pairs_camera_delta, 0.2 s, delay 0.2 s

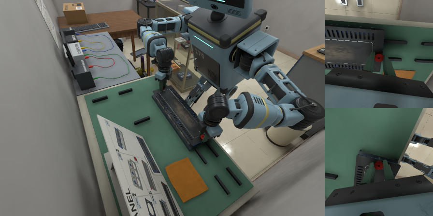R 2 -130 903, -5 66 75, 55 -61 58, 24. L 188 132 683, -5 67 74, 34 71 -62, 23. Base. Camera 1515, 5 -66 -75

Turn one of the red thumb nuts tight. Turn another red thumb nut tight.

R: position x=+0 y=-1 z=-1 grip=+15 | L: position x=+0 y=-1 z=-1 rotation rx=+0.0 ry=-0.1 rz=-0.1 grip=+16
